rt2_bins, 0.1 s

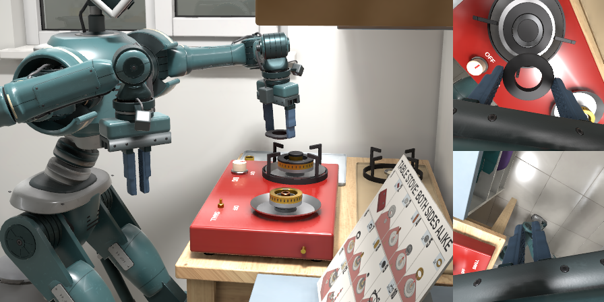R 328 -403 237, 1 0 -100, -65 -76 0, 12. L 413 197 208, 5 10 -99, 81 -59 -1, 73. Base. Camera 856 -1412 602, -33 91 -26, 94 34 -1

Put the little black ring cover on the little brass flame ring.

0 128 128 128 128 128 128 227 136 108 131 128 128 128 98 128 128 128
